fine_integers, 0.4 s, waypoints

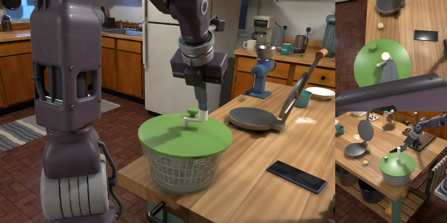R 483 8 233, 46 9 -89, 17 -98 -1, 0. Camera -73 -291 472, 74 55 -39, 60 -80 2
48312,788,23297,-29934,-2604,-7355,0

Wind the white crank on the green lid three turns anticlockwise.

54617,3901,23288,-29975,-2617,-7449,3
